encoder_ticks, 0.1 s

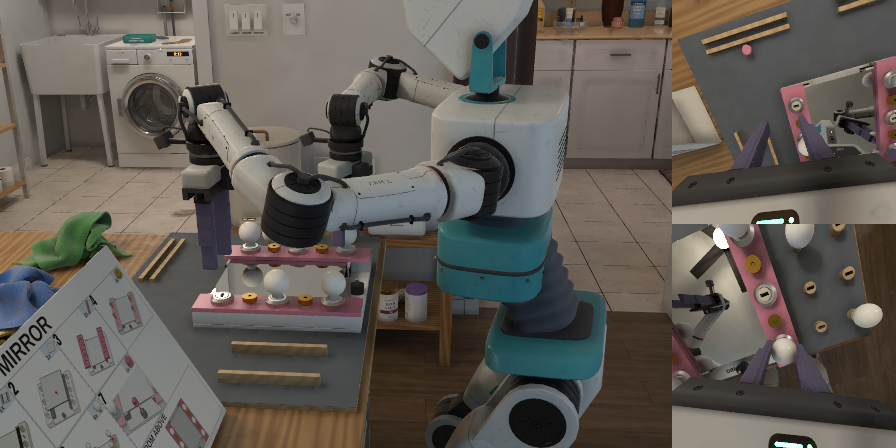R joints 102 13 -92 110 -79 87 -70, 341 8 88, 1 0 -100, -24 -97 0, 43. L joints 96 57 -76 97 96 -108 -132, 460 320 155, 0 0 -100, 13 -99 0, 54. Torso joints 290. Base. Camera -158 1362 651, 34 -87 -35, -94 -35 -2
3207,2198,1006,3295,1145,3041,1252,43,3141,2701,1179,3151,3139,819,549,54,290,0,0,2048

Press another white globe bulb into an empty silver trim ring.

3207,2197,1006,3295,1145,3041,1252,57,3140,2701,1179,3152,3138,820,549,54,290,0,0,2048
